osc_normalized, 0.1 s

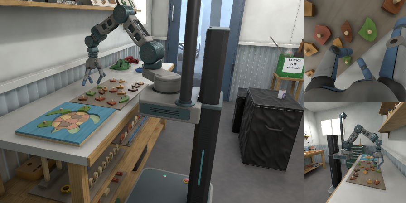R 596 -181 874, 0 0 -100, 100 -4 0, 26, tips 0 -23 158, 124 0 138, 0 22 158, -124 0 138. Base. Camera -183 1101 1309, 26 -89 -36, -96 -29 3

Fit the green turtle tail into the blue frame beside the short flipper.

[0.011, -0.091, -0.004, 0.001, 0.000, 0.006, 0.68, 0.000, 0.000, 0.000, 0.000, 0.000, 0.000, 0.000, 0.000, 0.000, 0.000, 0.000, 0.000, 0.000, 0.000, 0.000]
